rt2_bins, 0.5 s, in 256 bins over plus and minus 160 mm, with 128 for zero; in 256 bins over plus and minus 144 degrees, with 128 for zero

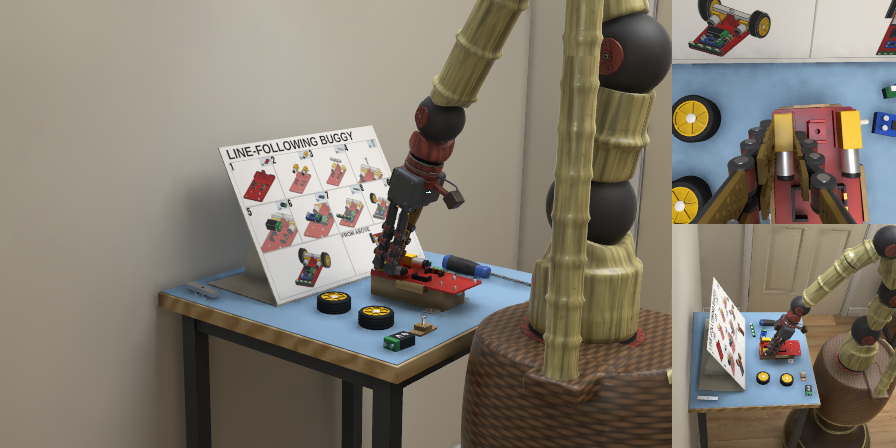R 420 -42 75, 35 0 -94, -2 -100 0, 18. Camera -536 1262 534, 62 -75 -24, -77 -64 1

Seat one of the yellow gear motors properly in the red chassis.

0 128 128 128 128 128 128 191
